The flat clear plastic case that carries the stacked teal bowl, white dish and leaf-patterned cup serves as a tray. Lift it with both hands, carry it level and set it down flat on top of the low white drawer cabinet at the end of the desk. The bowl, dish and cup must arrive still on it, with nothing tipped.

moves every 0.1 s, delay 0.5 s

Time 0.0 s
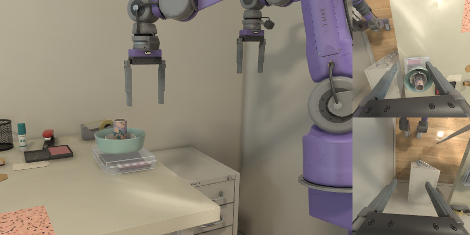C512 R566530566500600500409500458080e642457496 L478546489500600500409500458080e568453448

hold
R497500498500499500500 L498500501500499500500
R492500496500498500500 L494500502500498500500
R482501492500495500500 L486501504500495500500
R472503488501491500500 L479501507500491500500
R464507484501487500500 L473502509500487500500
R461510482501485500500 L469503510500485499500
R461513483501483500500 L469504510500483499500
R463515484501482500500 L471505510500482500500
R467516485500482501500 L474506509500482500500
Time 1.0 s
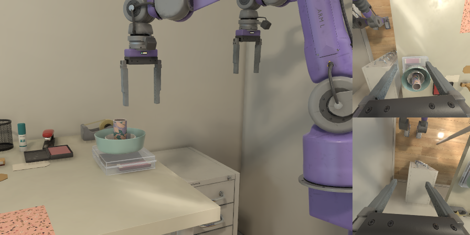C512 R561530564500600500412500453080e640457496 L474546490500600500412500453080e565453449

R470517486500482501500 L477506508500482500500
R472518487501482501500 L478507508500482500500
R473519488501482500500 L479508507500482500500
R475519489501482500500 L479508507500482500500
R476520489501482500500 L480508507500482500500
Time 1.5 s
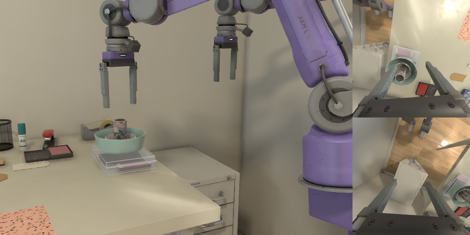C512 R540537555500600502430502429080e629462499 L458548496501600500430501428080e551459455

R477521490501482501500 L482509506500482500500
R477521490501482501500 L483510505500482500500
R478521490501483500500 L483511506500483500500
R479522490501483500500 L483512506500483500500
R479523490501482500500 L483513506500482499500
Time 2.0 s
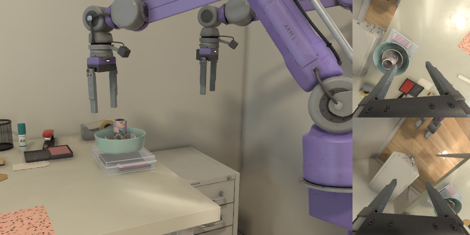C512 R526547549499600503458503409080e619468500 L447552500502600500458501409080e540467460

R480524491501482501500 L484514505500482499500
R480524491501482501500 L485517505500482500500
R480525491501482500500 L486519505500482500500
R480526491501482500500 L486522505500482500500
R479527491501482500500 L486526504500482500500
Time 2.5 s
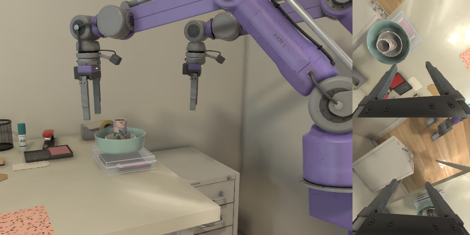C512 R513559544497600505490504401080e610475501 L438558504502600500490501400080e531474463

R480526491500484500500 L488530504500484500500
R482524491500488500500 L491533503500488500500
R487518494500492501500 L494529502500492500500
R492510496501496501500 L498520501500496500500
R496504498 L500511501
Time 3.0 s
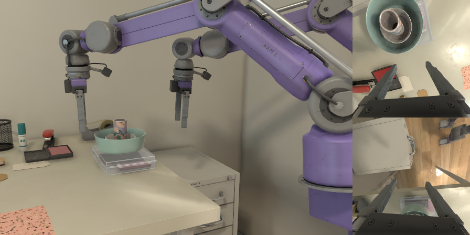C512 R502572539495600505524506403080e601484501 L430568506503600501524500403080e522484465

R499501499500500500500 L500504500500500500500
hold
hold
R500501500 L501500500
R499504499 L502503501
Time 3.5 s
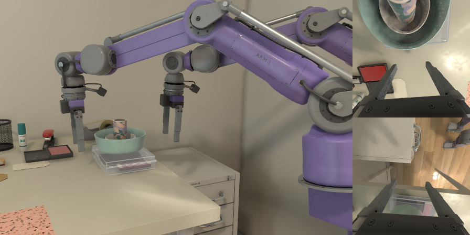C512 R495582536494600505540507408080e594494500 L426582508503600501540500408080e517493467

R497508498 L503508502
R493514497500500499500 L505514503499500501500
R490519496501500497500 L508519504499500502500
R487521494502500496500 L512522505498500503500
R485520493502500496500 L515521506498500504500
R485514493 L514514507499500503500
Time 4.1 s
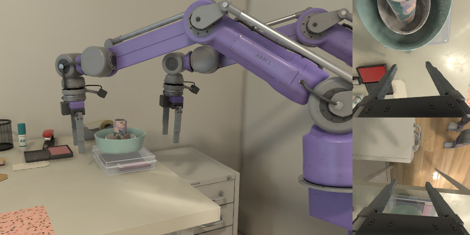C512 R495583536494600505540507408080e594494500 L427583508503600501540500408080e517494467

R488507494501500499500 L512506506
R494503497 L509502503
L508501502
L507500502
L507499503
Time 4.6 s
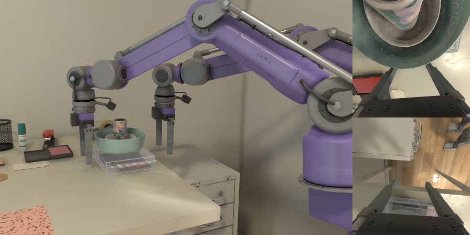C512 R489592533499600507540507409080e587508499 L432593510499600499540500408080e519492470

L509500503
L511500503
L512500503
L512500504
L512500504
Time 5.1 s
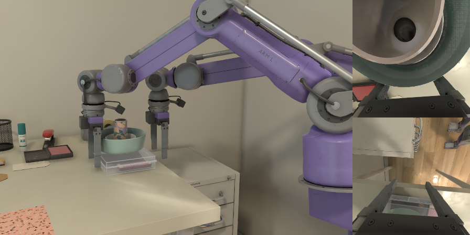C512 R486594532500600508540507409080e584515498 L437595512498600499540500408080e521489471

R499500500 L512500504
R497500499 L509500503
R495500497 L505500502
R494500497 L504500501
R493500496 L505500502500500500500
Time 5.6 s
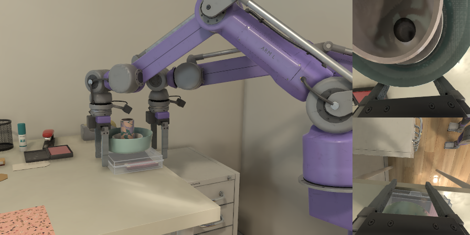C512 R486594532500600508540507409080e584514498 L442595513498600499540500408080e524486471

R493499496 L506499503
R494498496 L506498503
R494495496 L507495503
R495491495 L507491503
R495489495 L507489503
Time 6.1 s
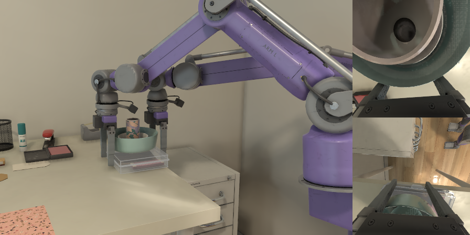C512 R485594532501600508540507409080e583518497 L446595514497600499540500409080e526484472

R494488495 L507488503
R494488495 L507488503
R495490495 L507490503
R495493495 L507494503
hold
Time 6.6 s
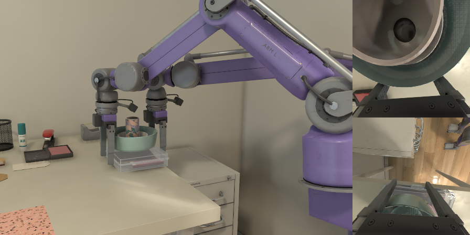C512 R484593532501600508541507409080e583518497 L446593514497600499541500409080e527483471

hold
hold
R496498498 L509498506
R499497501 L512497510
R504496507 L516496515
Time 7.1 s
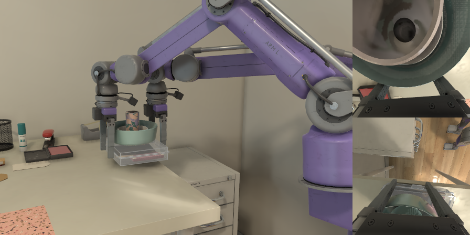C512 R484588532501600508541507409080e583517497 L446589514497600499541500409080e528481471

R507495512 L520495520
R512495518499500501500 L525494526
R516494523 L529494532
R520494528 L533494537500501500500
R521495531 L535495539
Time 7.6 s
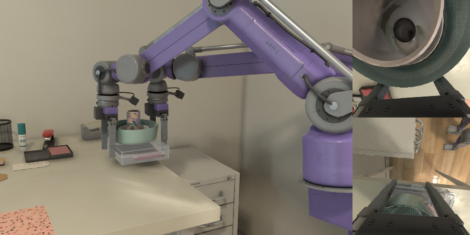C512 R486588534501600508541507409080e584515498 L447589516497600499541500409080e529481471

R522496532 L537496541501500499500
R522497532499500501500 L537498541
R522498532 L537498541
R522498532 L537498541
R522499532 L537499542
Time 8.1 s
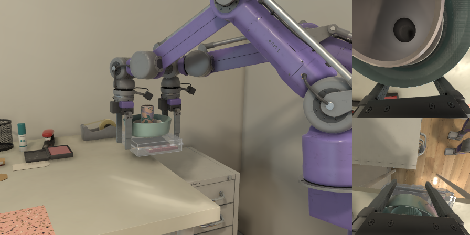C512 R497586548501600508542507409080e590504504 L458586530496600498542499409080e534479475

R522500532499500501500 L537501542
R521502532 L536502542501500499500
R520504532 L535504542
R519508532 L534508542
R517512532 L533512541
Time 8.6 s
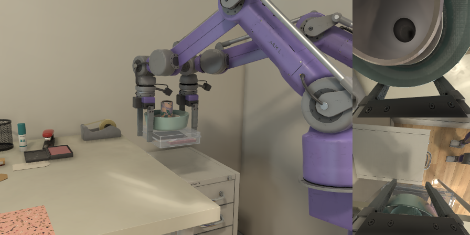C512 R513585567500600508543507410080e599496511 L474586549497600498543499410080e540480482

R514518530 L530518540
R511524528 L527524538
R505530522 L521531533
R499535516 L515535527
R493535509 L509536519
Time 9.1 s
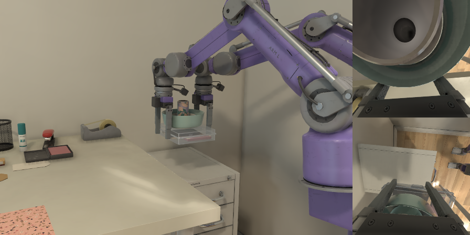C512 R528588587500600508543507410080e605495519 L489589568497600497543499410080e544485490

R491533504 L507534514
R490530501 L506530511
R491526499 L507526509
R491521496 L508521507
R492517495 L508517505
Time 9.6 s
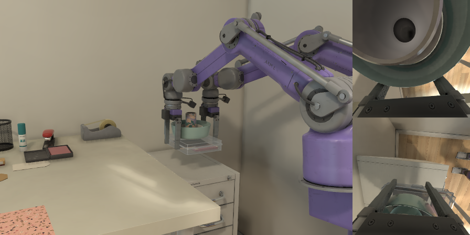C512 R535604601500600508543507410080e606507528 L497605583497600497543499410080e545500501

R492511494 L508512505
R492507494 L508507505
L509503504
hold
hold
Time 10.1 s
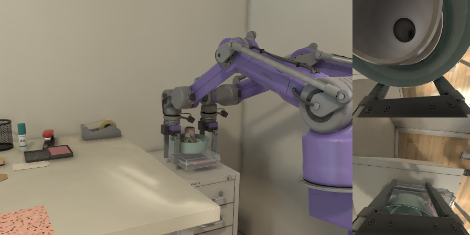C512 R534619604500600508543507410080e604520531 L496619585497600497543499410080e543513505

hold
R492500494 L508500505
R492502494 L508502505
R492504494 L508504505
R492504494 L509505504
R492504494 L509505504
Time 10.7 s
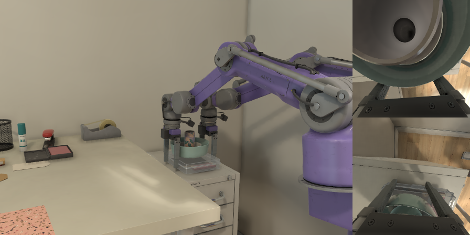C512 R534622604500600508543507410080e603523531 L496623585497600497543499410080e543516506

R492504494 L509504504
R492506494 L508506505
R500500500500500500500 L500500500500500500500
hold
hold
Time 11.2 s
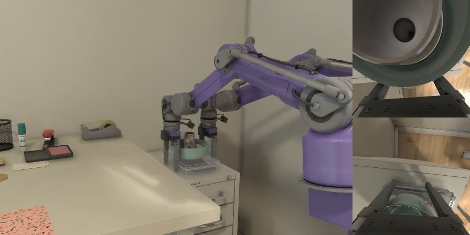C512 R534624604500600508543507410080e603525531 L496625585497600497543499410080e542517506

R499500500 L500500500
hold
hold
R504499502 L496499498
R510497504 L491497495
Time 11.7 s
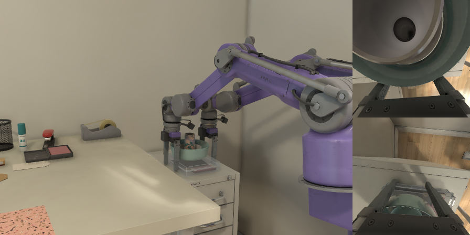C512 R534624604500600508543507410080e603525531 L496625585497600498543500410080e542517506

R516488504 L487488490
R520477501 L487477485
R520465494 L493464480
R518456487 L500456478
R515453482 L505453477
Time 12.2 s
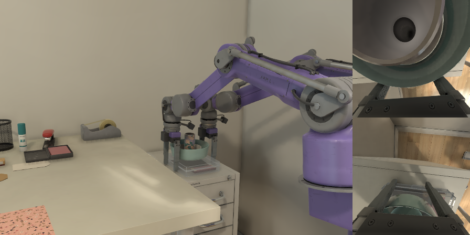C512 R534624604500600508543507410080e603525531 L495625585497600498543500410080e542517506

R514454480 L507455476
R512461481 L508461478
R511469484 L507469482
R508479488 L505479488
R504487493 L503487493
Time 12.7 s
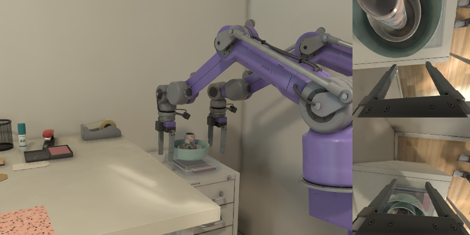C512 R544610602500600508543508410080e609505530 L491611577497600499543500410080e542502500

R502494497 L501494496
hold
R500500500
hold
hold
